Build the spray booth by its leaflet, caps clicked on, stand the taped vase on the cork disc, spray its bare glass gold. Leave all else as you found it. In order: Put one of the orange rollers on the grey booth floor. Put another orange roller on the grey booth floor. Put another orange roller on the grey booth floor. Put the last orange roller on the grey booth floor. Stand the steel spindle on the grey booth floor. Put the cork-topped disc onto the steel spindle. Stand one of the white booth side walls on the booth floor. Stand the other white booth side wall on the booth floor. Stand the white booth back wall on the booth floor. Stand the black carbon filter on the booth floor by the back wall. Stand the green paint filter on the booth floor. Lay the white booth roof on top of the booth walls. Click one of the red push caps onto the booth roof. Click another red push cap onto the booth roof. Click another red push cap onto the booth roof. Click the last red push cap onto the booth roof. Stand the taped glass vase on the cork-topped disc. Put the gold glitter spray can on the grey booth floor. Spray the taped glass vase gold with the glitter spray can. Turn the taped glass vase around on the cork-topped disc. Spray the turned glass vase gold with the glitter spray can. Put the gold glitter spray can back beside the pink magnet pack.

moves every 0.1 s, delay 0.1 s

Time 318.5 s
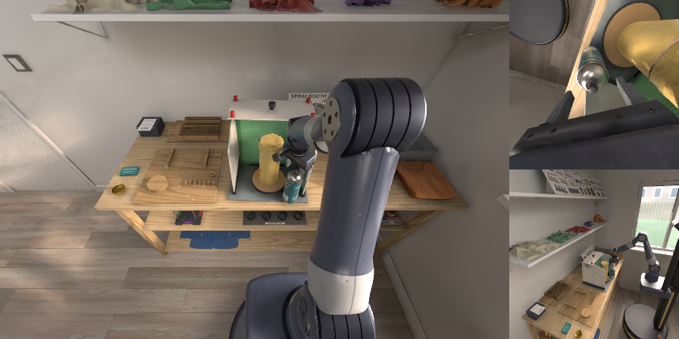C548 R541647379513598512434499575082e536537306 E500549

hold
R500493498500505500528
R500486496500510501500
R500482497501513501500
R499481499501515501500
R497481502500516502500
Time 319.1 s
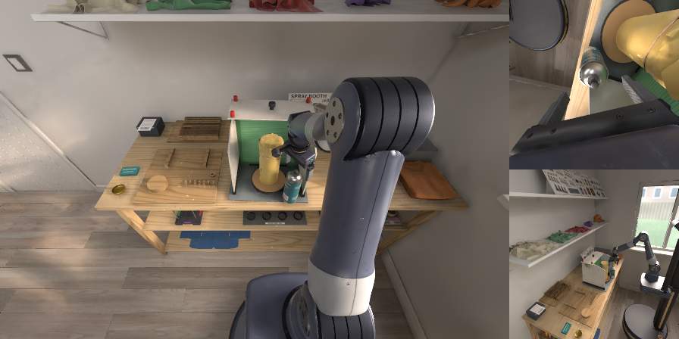C548 R541641378513599511446498584110e536535303 E500549

R496483505500517502500
R495485508500517502500
R494485509500517502500
R493486511500517502500
R492487512500516502500
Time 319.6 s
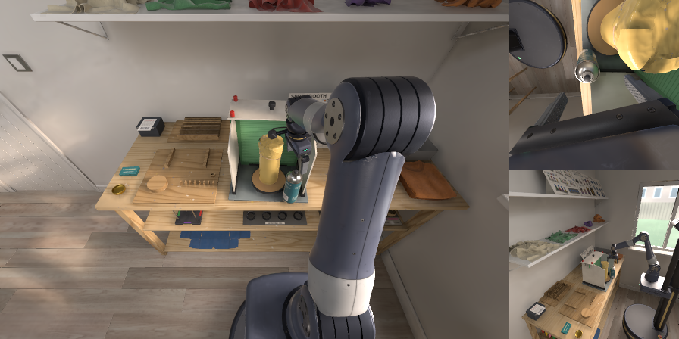C548 R538632382512599506477497597110e535536304 E500549

R491488514500516502500
R490488514500517503500
R489488514500517503500
R489489514500516502500
R487490513500516502500
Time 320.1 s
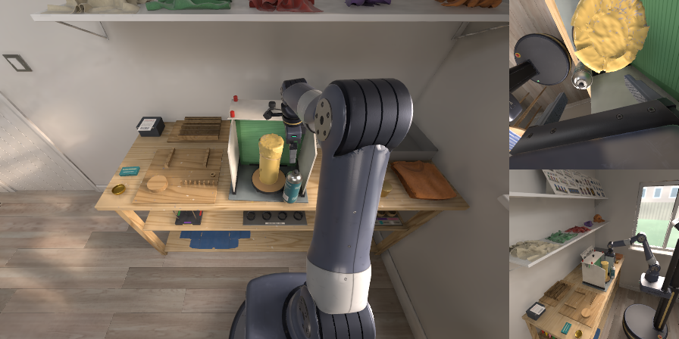C548 R533626389509600503506497600110e534538309 E500549

R485490512500517503500
R483490512500517503500
R482491512500517503500
R480493510500515503500
R479495508501514503500
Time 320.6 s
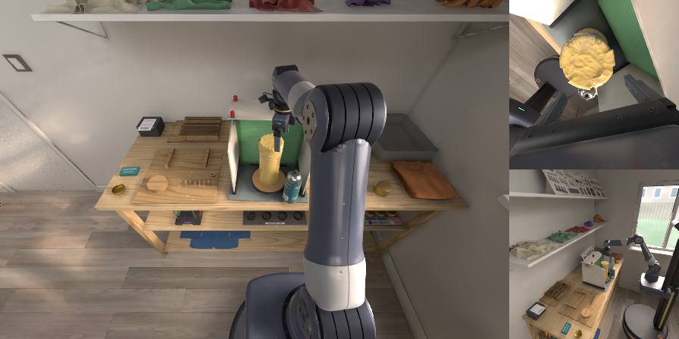C549 R523620397504600500540499592110e530544316 E500549

R481497506501511503500
R486498504501507503500
R493499502500504501500
hold
hold
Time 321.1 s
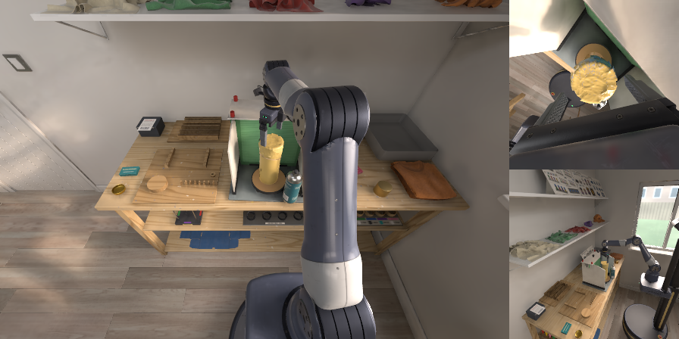C549 R515620400500600500554500584110e528546318 E500549

hold
hold
hold
R502499498
hold
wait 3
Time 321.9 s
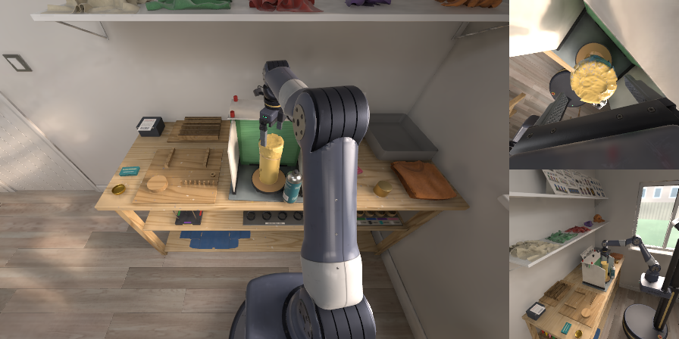C549 R515620400500600500554500584110e529545318 E500549

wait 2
R501506499
R501514499
R500519499
R500519499501500501500
R501516499
R501511499
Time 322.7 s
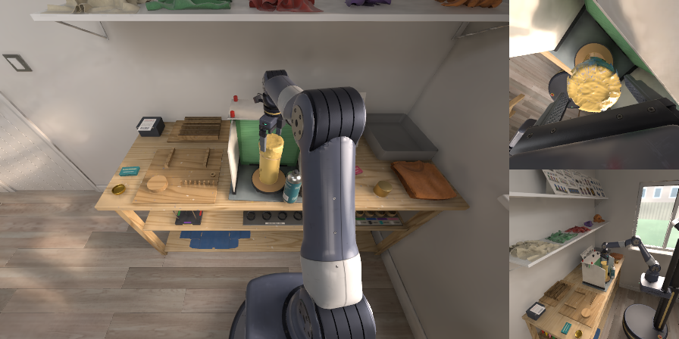C549 R515627400500600500554500584110e528547320 E500549

hold
R500501499
hold
R501499499500500500460
hold
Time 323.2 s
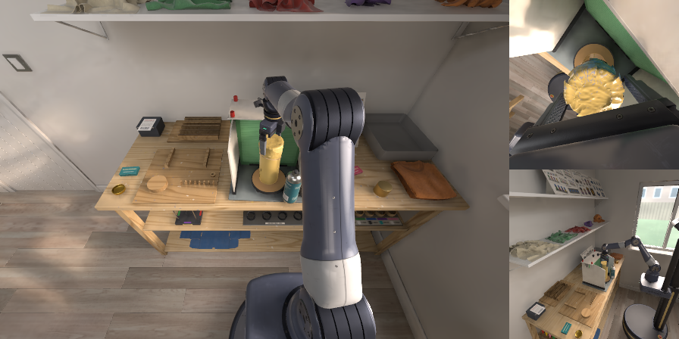C549 R515631400500600500554500584110e528547320 E500549

hold
hold
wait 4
R501500499
R501500499500499500500
R501500499500493500500
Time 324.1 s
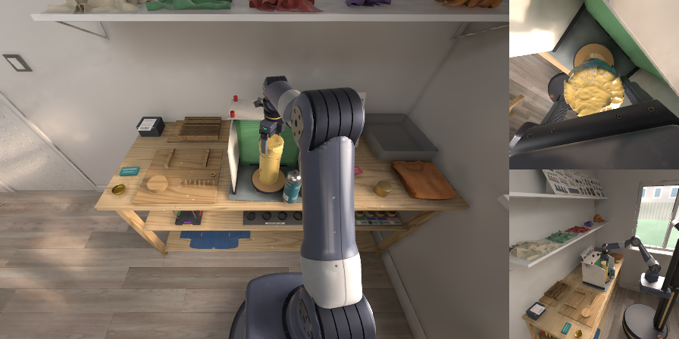C548 R515631400500600500554500584094e528547320 E500549

R501500499500486500500
R501500498500475500500
R500500498500464500500
R500500498500459500500
R501500499500458500500
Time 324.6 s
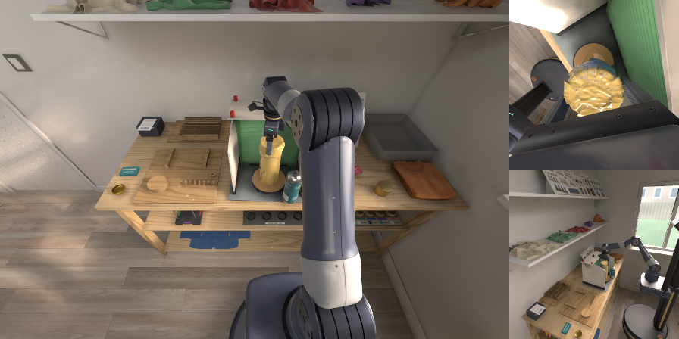C549 R515631400500600500504500600094e528547320 E500549

R501500499500457500500
R501500499500457500500
R501500498500457500500
R501500498500457500500
R501500499499458500500
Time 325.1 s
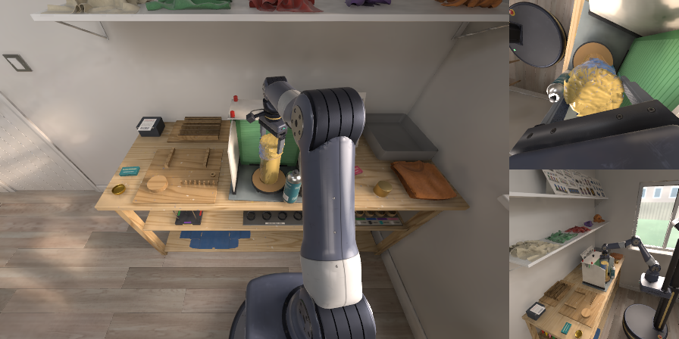C548 R515631400500600501430500571094e528547320 E500549

R501500499499457500500
R501500498499457501500
R501500498499458500500
R500500498499458500500
R500500498499457500500
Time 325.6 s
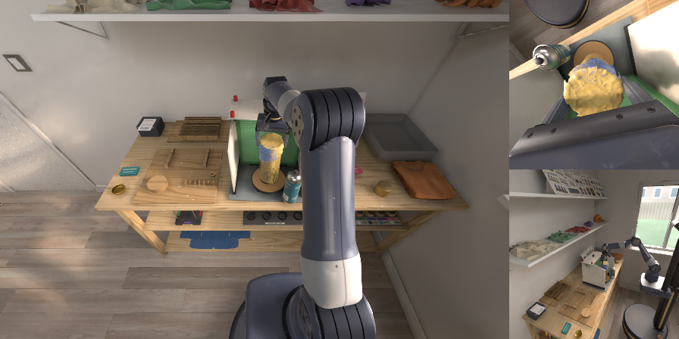C549 R515631400500600501400500496094e528547320 E500549

R501500498499458500500
R501500498499458500500
R501500498499459500500
R501500498499462500500
R501500498499471500500
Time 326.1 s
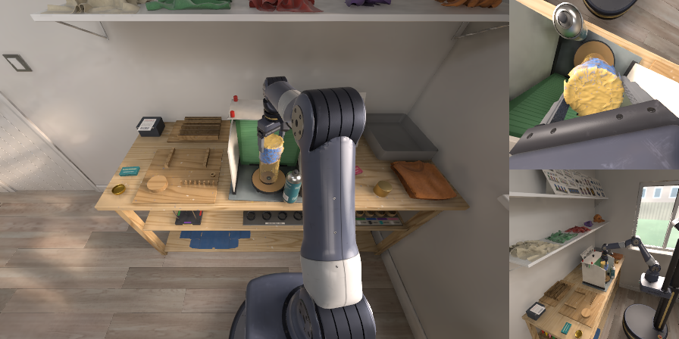C549 R516631400500600501432500427094e528547320 E500549

R501500498499481500516
R500500498499490500500
hold
hold
R501498499
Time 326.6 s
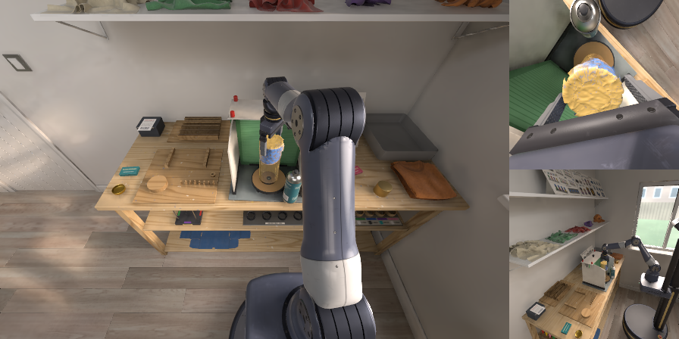C549 R515631399500600500447500415110e528547320 E500549

R501492499
R501485499
R501480499
R501478499
R501481499
